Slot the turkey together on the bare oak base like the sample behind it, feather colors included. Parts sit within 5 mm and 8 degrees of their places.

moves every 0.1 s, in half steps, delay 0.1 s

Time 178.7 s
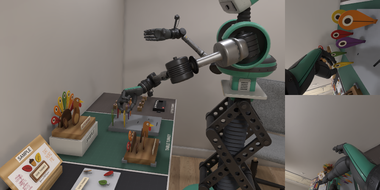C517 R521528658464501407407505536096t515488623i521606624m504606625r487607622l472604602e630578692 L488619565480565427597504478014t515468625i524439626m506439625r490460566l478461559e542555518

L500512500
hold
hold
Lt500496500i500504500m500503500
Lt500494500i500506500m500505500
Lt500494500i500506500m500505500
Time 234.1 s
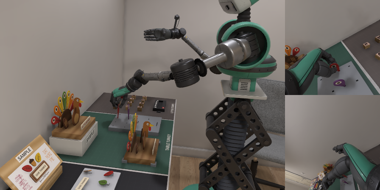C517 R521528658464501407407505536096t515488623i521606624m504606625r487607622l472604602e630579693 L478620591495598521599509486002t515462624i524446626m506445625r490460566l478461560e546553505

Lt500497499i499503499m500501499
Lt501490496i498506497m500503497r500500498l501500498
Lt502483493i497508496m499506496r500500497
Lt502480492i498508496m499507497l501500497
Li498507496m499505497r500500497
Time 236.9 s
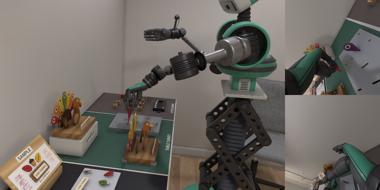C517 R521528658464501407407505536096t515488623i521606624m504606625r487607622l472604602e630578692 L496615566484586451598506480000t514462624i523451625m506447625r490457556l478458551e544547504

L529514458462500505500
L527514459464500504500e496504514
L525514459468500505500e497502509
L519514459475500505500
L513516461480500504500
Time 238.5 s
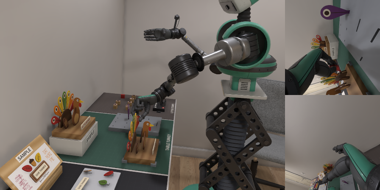C517 R521528658464501407407505536096t515488623i521606624m504606625r487607622l472604602e630578692 L504621547480558421597504478000t514462624i523450625m505447624r490459557l478458551e544549506

Lr500502501
hold
hold
hold
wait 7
L499500498499494502500
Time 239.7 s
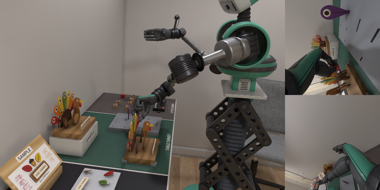C517 R521528658464501407407505536096t515488623i521606624m504606625r487607622l472604602e630578692 L504621547480558421597504478000t514462624i523450625m506447624r490462558l478458551e544549506

L498502499499490502500
L498502501499488502500
L500502500499488504500
L498502499497488505500
L498502499499492502500
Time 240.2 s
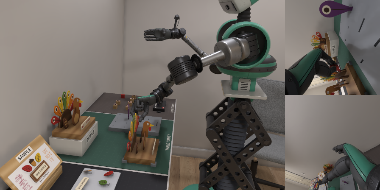C517 R521528658464501407407505536096t515488623i521606624m504606625r487607622l472604602e630578692 L504621547486556419599507489000t514462624i523450625m506447624r490462558l478458551e544552509

L499502498498496501500
L498502494
L498500494500500500500
L498500494
L498500494
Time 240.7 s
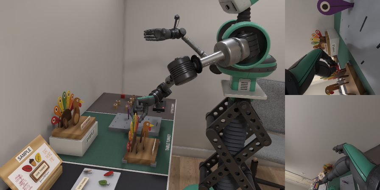C517 R521528658464501407407505536096t515488623i521606624m504606625r487607622l472604602e630578692 L504622546488556418599508490000t514462624i523450625m506447625r490462558l478458551e544552509

L498500494
L499500496
L498502494
L499504490
L500506487
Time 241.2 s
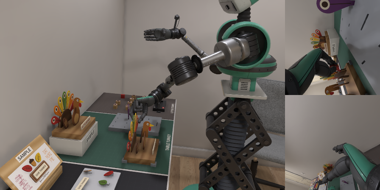C517 R521528658464501407407505536096t515488623i521606624m504606625r487607622l472604602e630578692 L503622545488556418599508490000t514462624i523450625m506447624r490462558l478458551e544552508

L500506487
L499506488
L499506488
L499504488e499494496
L499504488
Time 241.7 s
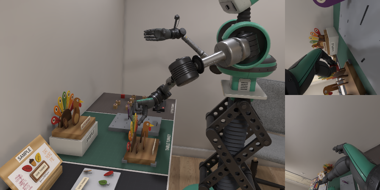C517 R521528658464501407407505536096t515488623i521606624m504606625r487607622l472604602e630579692 L503624542488556418599508490000t514462624i523450625m506447624r490462558l478458551e545552507

L499504490
hold
L499502496
hold
hold
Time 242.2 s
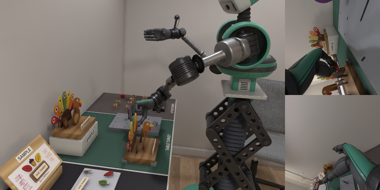C517 R521528658464501407407505536096t515488623i521606624m504606625r487607622l472604602e630579692 L503624540488556418599508490000t514462624i523450625m506447624r490462558l478458551e545551506

hold
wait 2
Lt503489496m500503498
Lt500499500i500501500m500501500
Lt500501500i500499500m500499500
Lt500501500i500498501m500498500
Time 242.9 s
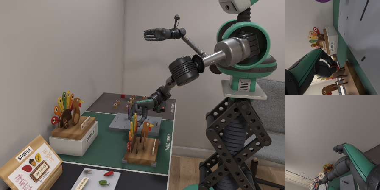C517 R521528658464501407407505536096t515488623i521606624m504606625r487607622l472604602e630579692 L503624540488556418599508490000t513464624i523450626m506447625r490462558l478458551e545551506

Lt501501500i500497501m500497500
Lt501502500i500496501m500497500
Lt501508500i500489500m500492501r500500502l500501501
Lt501510500i500484501m500490501r500499505l501502505
Lt501506500i500489499l500501503
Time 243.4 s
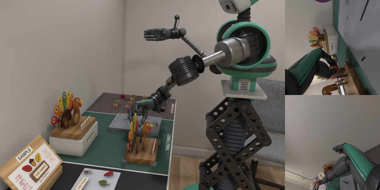C517 R521528658464501407407505536096t515488623i521606624m504606625r487607622l472604602e630579692 L503624540488556418599508490017t514471624i523441626m506438625r490462560l478459553e545551506

Li501493499r500500503l501502505
Lr500500502l500501504
hold
Lr500499501l500500502
Lr500499501
Lr500499501
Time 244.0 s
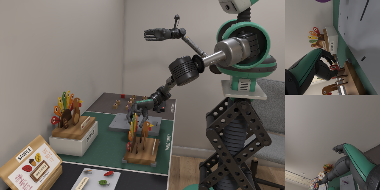C517 R521528658464501407407505536096t515488623i521606624m504606625r487607622l472604602e630579692 L503624540488556418599508490024t515473624i524434625m506434626r490460565l478461559e545551506

Lr500499501
L502496506
L503488518r500500501
L506478534
L510468549501502502500
L522452552505506503500
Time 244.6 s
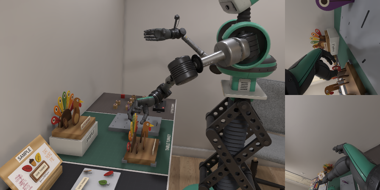C517 R521528658464501407407505536096t515488623i521606624m504606625r487607622l472604602e630579692 L504620547487556418599508490024t515473624i524434625m506434626r490460566l478461559e543551509

L540432542509512503500e494472493
L554418526512518507500e495452475
L561414515515524508500e495432468
L561418507516524506500e496422472
L555426502514520504500e498422473
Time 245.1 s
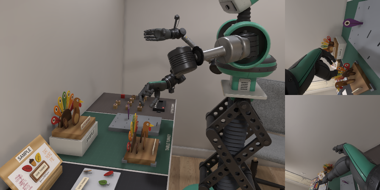C517 R521528658465501407407505535096t515488623i521606624m504606625r487607622l472604602e630578692 L517599554469565430595516473024t515473624i524434625m506434626r490460566l478461559e542537504

L546436501511516503500e503436482
L536446502509512502500e503442491
L530460502506508500500e503456495
L521472500e500466500
L513484500500502500500e499480502
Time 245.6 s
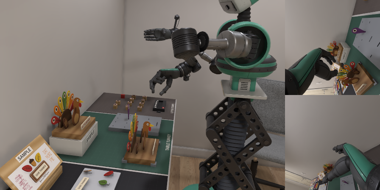C517 R521528658464501407407505535096t515488623i521606624m504606625r487607622l472604602e630578692 L526587555461569439591520465024t515473624i524434625m506434626r490460566l478461559e543523501

L504494501500500500500e499492502
Le499498504
hold
hold
hold
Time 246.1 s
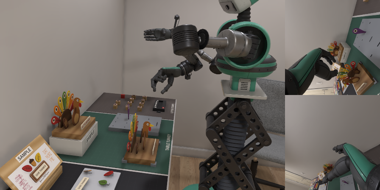C517 R521528658464501407407505536096t515488623i521606624m504606625r487607622l472604602e630578692 L527586555461569439591520465024t515473624i524434625m506434626r490460566l478461559e543522501

hold
hold
hold
hold
hold
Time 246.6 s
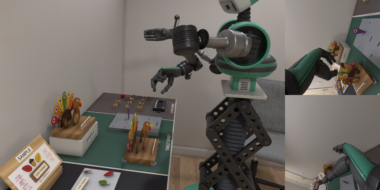C517 R521528658464501407407505536096t515488623i521606624m504606625r487607622l472604602e630578692 L527586555461569439591520465024t515473624i524434625m506434626r490460566l478461559e543522501

done
